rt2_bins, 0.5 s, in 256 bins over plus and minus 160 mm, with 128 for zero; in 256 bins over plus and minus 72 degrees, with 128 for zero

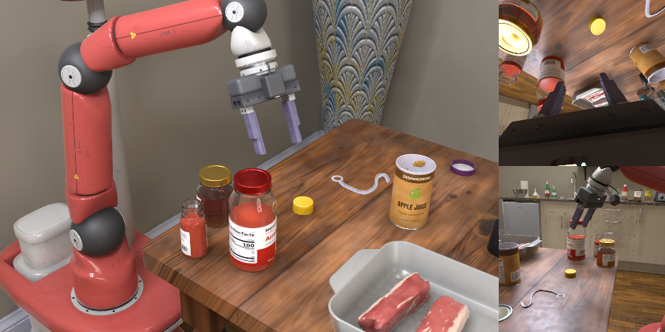R 469 114 166, 42 -10 -90, 33 94 5, 61. Camera 1038 -619 649, -57 66 -50, 76 65 -1

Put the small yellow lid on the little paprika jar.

0 124 170 60 121 124 194 113
